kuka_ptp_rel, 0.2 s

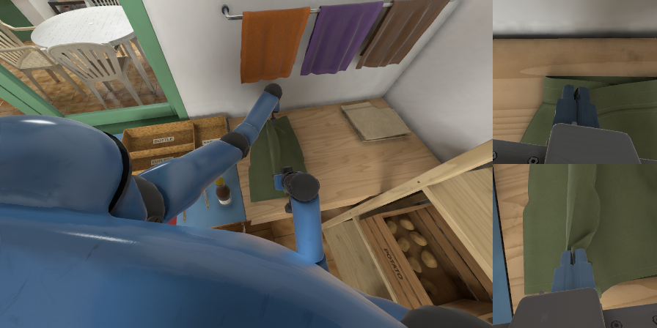R joints -36 -2 135 -2 -101 3, 411 11 932, 46 28 -84, 52 -86 0, 3. L joints -6 50 45 -11 -74 29, 782 183 874, 38 15 -91, 37 -93 0, 5. Torso joints 628. Base. Head 22 60. Camera 92 25 1537, 46 19 -87, 37 -93 0

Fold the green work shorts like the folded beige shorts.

R: PTP_REL {A1 -0.97, A2 -0.47, A3 -0.61, A4 1.49, A5 1.14, A6 -2.21}
R: GRIP(2.1)
L: PTP_REL {A1 0.28, A2 -0.06, A3 -0.45, A4 0.18, A5 0.54, A6 -0.32}
L: GRIP(2.1)
